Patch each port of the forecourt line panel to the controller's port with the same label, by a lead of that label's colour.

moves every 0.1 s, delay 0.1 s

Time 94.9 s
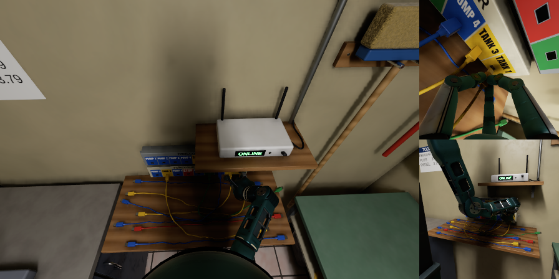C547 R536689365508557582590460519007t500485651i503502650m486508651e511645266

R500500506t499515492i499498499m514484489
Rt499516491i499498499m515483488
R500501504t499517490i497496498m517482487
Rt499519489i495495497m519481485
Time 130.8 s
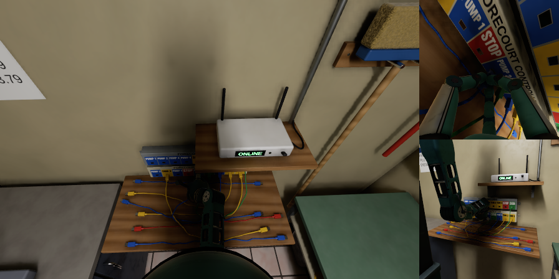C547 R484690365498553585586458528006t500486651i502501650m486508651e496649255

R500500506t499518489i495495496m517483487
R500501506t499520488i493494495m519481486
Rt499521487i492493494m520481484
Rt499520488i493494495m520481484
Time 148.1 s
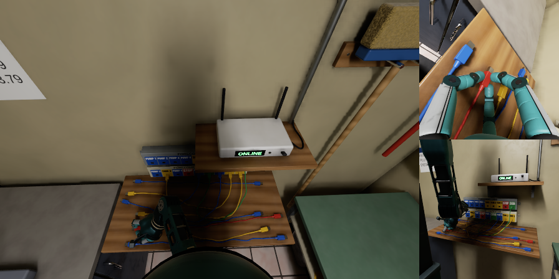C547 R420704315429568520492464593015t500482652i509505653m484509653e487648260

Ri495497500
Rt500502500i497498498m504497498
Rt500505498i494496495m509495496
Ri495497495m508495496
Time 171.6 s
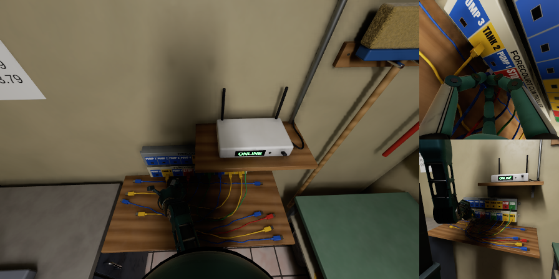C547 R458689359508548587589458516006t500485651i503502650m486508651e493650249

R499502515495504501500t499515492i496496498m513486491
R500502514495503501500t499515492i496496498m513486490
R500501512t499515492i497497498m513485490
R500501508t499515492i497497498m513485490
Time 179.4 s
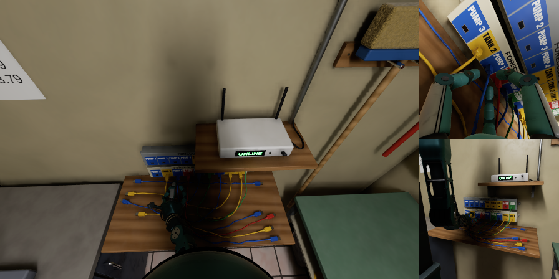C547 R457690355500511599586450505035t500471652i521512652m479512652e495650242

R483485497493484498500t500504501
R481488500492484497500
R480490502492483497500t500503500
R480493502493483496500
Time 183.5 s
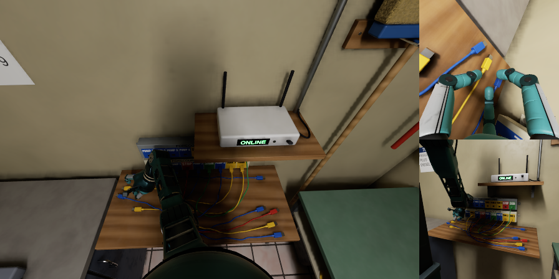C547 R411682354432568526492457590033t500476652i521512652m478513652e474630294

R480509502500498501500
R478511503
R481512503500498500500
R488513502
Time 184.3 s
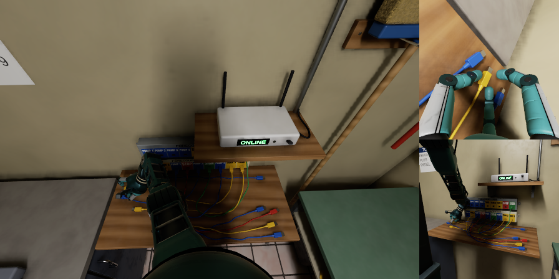C547 R401689355431568524489457590032t500477652i521512652m478513652e466620302

R500505501t500504500
Rt500504500i496498500m504498500
R500504501t500503501i496498500m504498500
Rt500503501i496498500m504498500
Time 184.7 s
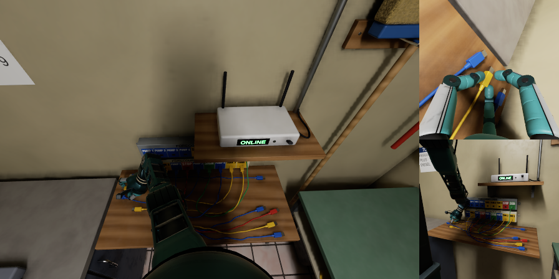C547 R401690355431568524489457590022t500483652i517510652m482510652e466619302

Rt500498501i496498500m499500500
Ri496498500
Ri496498500
Ri496498500
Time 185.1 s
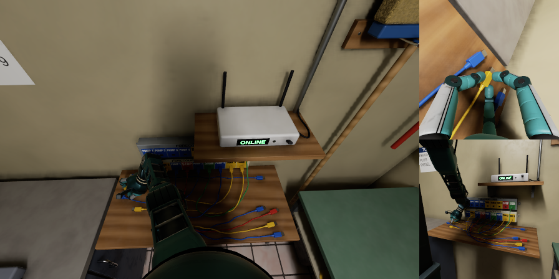C547 R401690355431568524489457590018t500483652i513507652m482511653e466619302

Ri496497500
Ri496497500
Ri495497500
Ri495497500
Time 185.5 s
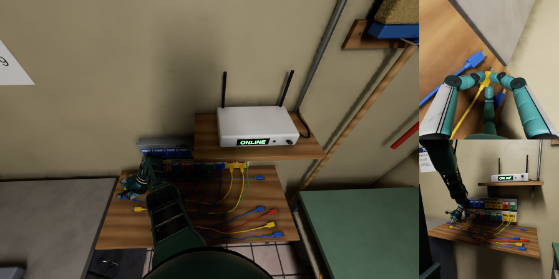C547 R401690355431568524489457590015t500483652i508505653m482511653e466619302

Rt500503499i496498497m505497498
Rt500506498i494497495m508495496
hold
Ri494496496m507496497
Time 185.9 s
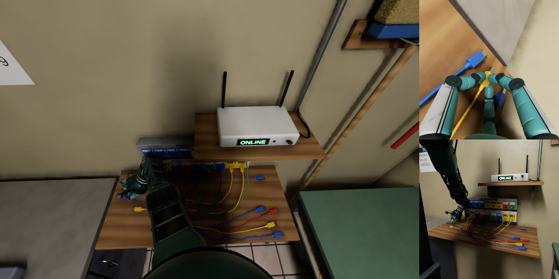C547 R401690355431568524489457590011t500484652i506503651m484510652e466619302

R500501501t500506498i493496496m508496497
R500499501t500507497m509495496
R500494501t500508496i493496496m510494495
R499490501t500506497i497498499m507496497
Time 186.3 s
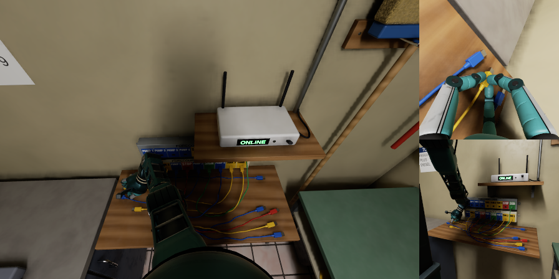C547 R401689355431568524489457590008t500485652i503502650m484509652e466619302

R499486500i500499500
R500486499
R500488500m507496497
R500492501
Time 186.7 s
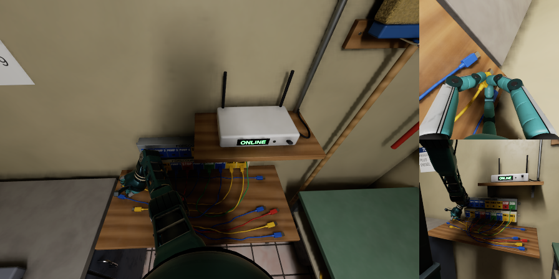C547 R401683355431568524489457590007t500485652i502501650m485509652e467622299

hold
Ri501500500m507495496
R500501500
Rt500507497m506495497
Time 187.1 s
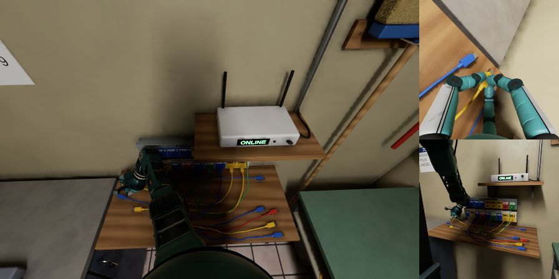C547 R401682355431568524489457590007t500485652i502501650m485509651e468623299

Ri500499501m506495497
Rm506495497
Ri500499500m506494497
Rt500507496i500499499m506494496
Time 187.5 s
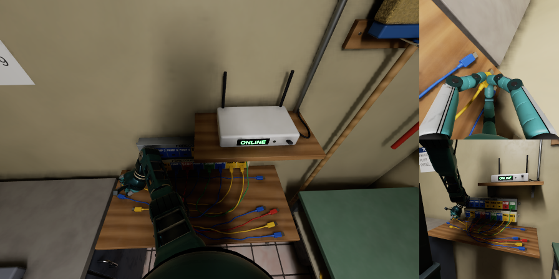C547 R401682355431568524489457590007t500485652i503502651m485509651e468623299

R501501500500502501500i500499499m506494496
R505502501499504503500m506494496
R509503502499507505500i500499500m506494497
R512506505500508506500i500499500m506494497
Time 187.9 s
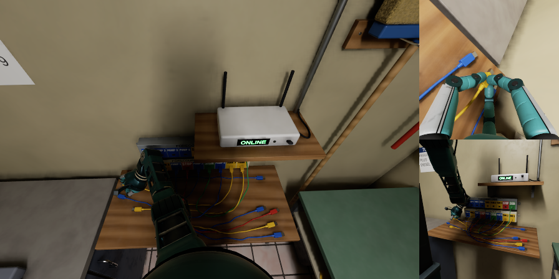C547 R402682355430566526494458590007t500485652i503502650m485509651e469625298

R511509507500509506500i500499500m506494497
R508512507500507505500i500499500m506494497
R504514504500504503500i500499500m506493497
R501514502i500499500m506493497
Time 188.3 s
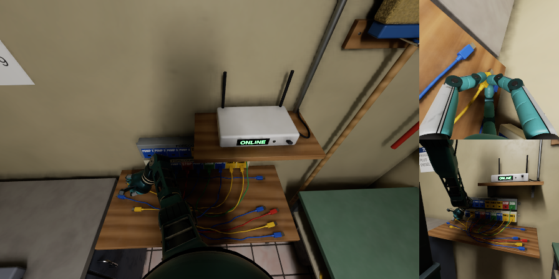C547 R406685358428561534507458590008t500485651i503502650m484509651e473629295

R500513501i500499500m506493496
R500510500i500499500m507493496
R500506500t500505498i500499500m505495497
Rt500502499m502498499
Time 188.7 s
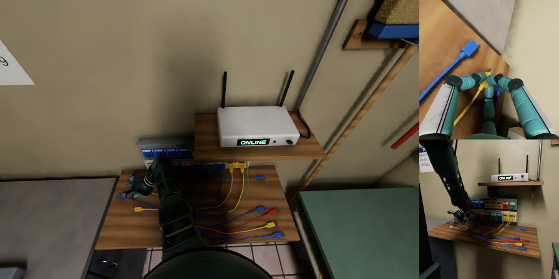C547 R406689358428560534508458590007t500485651i503502650m485509651e473628296

Rt500499500i501500500m499500500
Rt500499500i502501500m499501500
Rt500498500m498501500
Rt500498499i503502500m498501500
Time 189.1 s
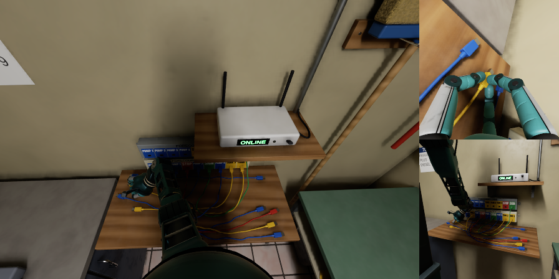C547 R406689358428560534508458590011t500483652i504502650m483510652e473628296

Rt500495500i507504501m495503500
Rt500494500i514508501m494503500
Rt500495501i514508502m497502501
Rm500500501
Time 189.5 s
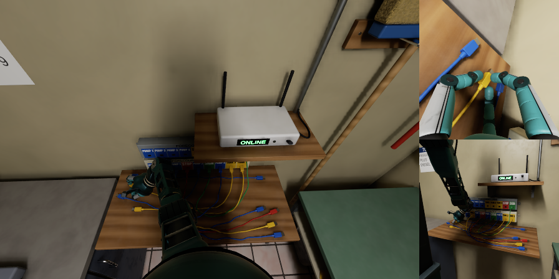C547 R406689358428561534508458590025t500478652i513508651m478513652e473628296

hold
Rt500498501
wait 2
R500499500t500498501
R501494499500501500500t500497501
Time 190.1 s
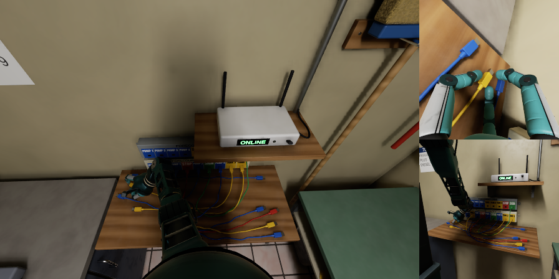C547 R406689358428560534508458590031t500477652i520512652m479512653e473628296

R503490499499503499500t500499500i501501500
R509489496497508498500
R515490493496512497500
R518493491496514496500t500501500
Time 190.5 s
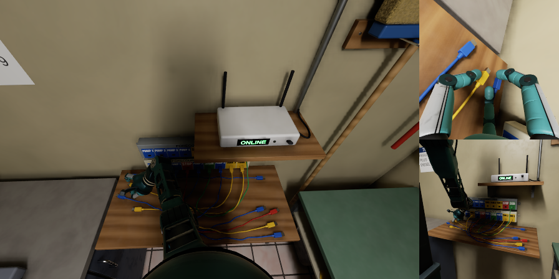C547 R408686357431562537512459591033t500475653i521512652m479512653e475631292

R518494491496514496500
R512496494497510497500
R507499497498505499500
R502500499499502500500
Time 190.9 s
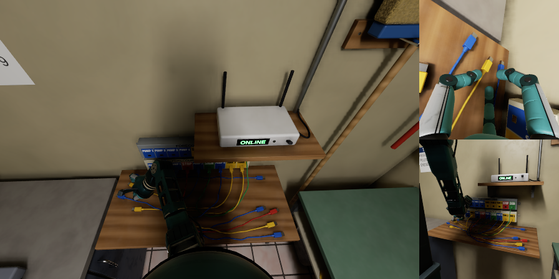C547 R415683354442568545526463589032t500476653i521512652m479512653e478638283

R501501500
hold
hold
R498502501
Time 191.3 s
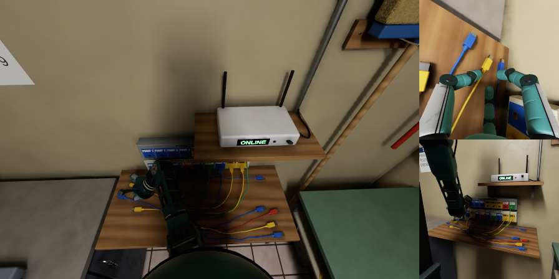C547 R416682354443568545528464589032t500476653i521512652m479512653e479639282

R495503503
R488506506501499500500
R481509509501498500500
R480511509500497500500
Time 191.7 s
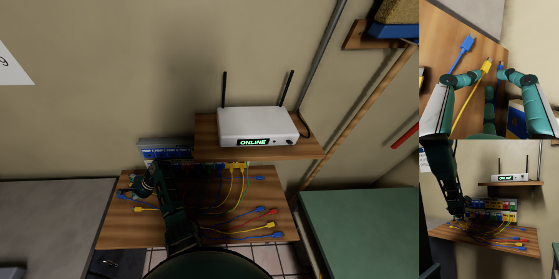C547 R412684355442568545527463589032t500476653i521512652m479512653e477637284

R482511509
R489512506
R495511503
R499509501
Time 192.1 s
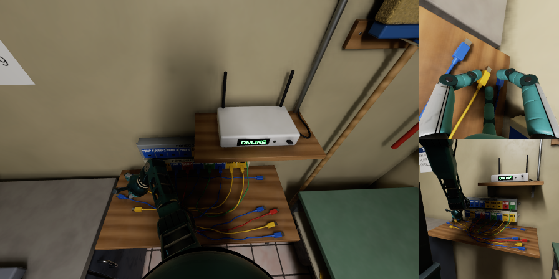C547 R407688358441568544525464590032t500476653i521512652m479512653e473632290

Rt500504500i498499500m503498500
R500504500t500505500i496498500m505497500
R500505500500500499500t500505500
Rt500505500i496498500m505497500
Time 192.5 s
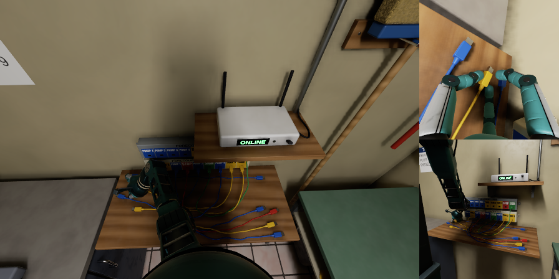C547 R406690358441568544525463590025t500481652i519511652m482510653e472632291

R500504501t500505500i496498500m505497500
Rt500499500i496498500m500500499
R500504500500500500500i496498500m500500499
Ri496498500
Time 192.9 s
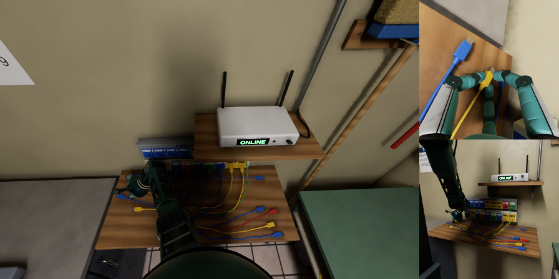C547 R406690359441568544525463590019t500483652i515509652m484509653e472631291

Ri496498500
Ri496498500
Ri496498500
Ri496497500
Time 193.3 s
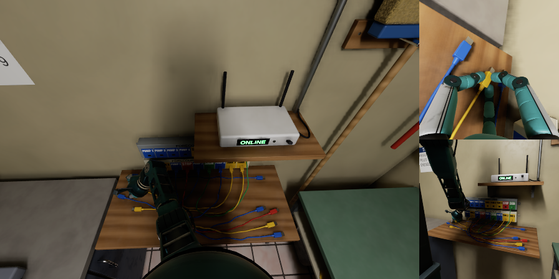C547 R406690359441568544525463590016t500483652i510506653m484510652e472631291

Ri496497500
Ri495497500
Rt500501500i497498498m503498499
Rt500505498i494496495m508495496
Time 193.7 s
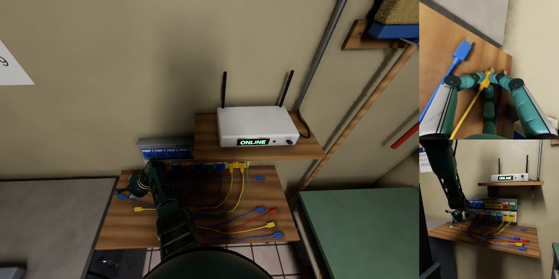C547 R406690359441568544525463590013t500483652i507504653m483510652e472631291

Rm507496496
R500503500t500505498i493496496m507496497
R500502500t500506497i493496496m508495496
R500500500t500507497i493496496m509495496
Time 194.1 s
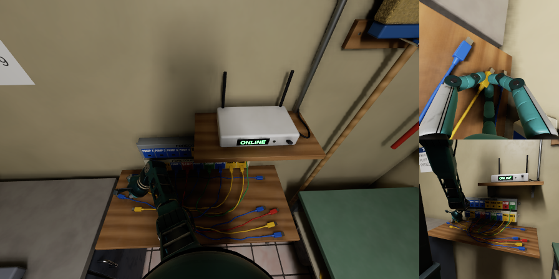C547 R406690359441568544525463590010t500483652i505503651m485509652e472631291

R500497500t500508496i492495495m510494495
R501492500t500507497i494496497m509495496
R500487500t500506498i498499499m507496497
R500485500i500499500m506495497
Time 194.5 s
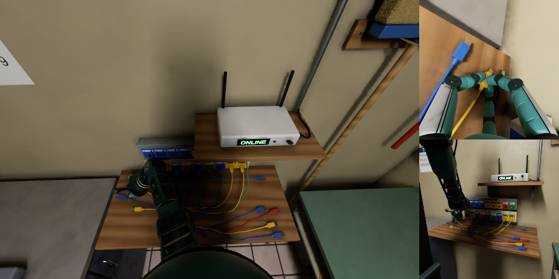C547 R406687358442568544525463590007t500484652i503502650m486508652e472632290

R500487500t500506497m507495496
R500490500m507495497
R500495501m506494497
Rm506494496
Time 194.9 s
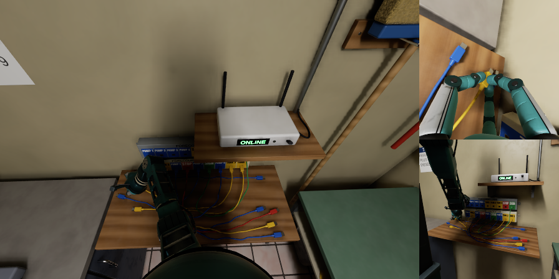C547 R406682358442568544525463590008t500484652i503502650m485508652e473632290

Ri500499500m506494496
R500501500i500499500m506494496
Rt500507497i500499500m506494496
R500500498t500510495i496496497m510491494
R501499495t500513493i492494494m514489491
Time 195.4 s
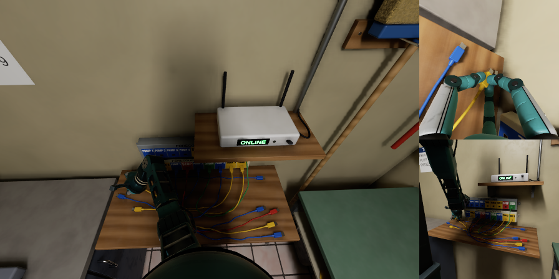C547 R406682358441568544525463590008t500484652i503502650m485508652e473632290

R504496487500501500500i492494495m514488491
R511490475501503501500t500514493i493494495m514488491
R520483468501507502500i494495496m514488491
R530477470502510503500i493494495m515487490
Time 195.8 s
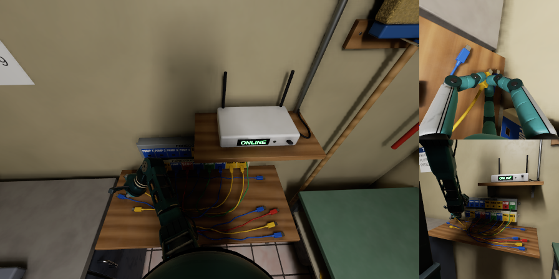C547 R408680353442568545526463589006t500484651i502501650m486508651e475637283

R539476478503513503500t500516491i490493493m517486488
R545478485503515503500t499518490i488492491m519484486
R549482490503516503500t499519489i488491490m520484485
R550485494504517504500i488491491m520483485
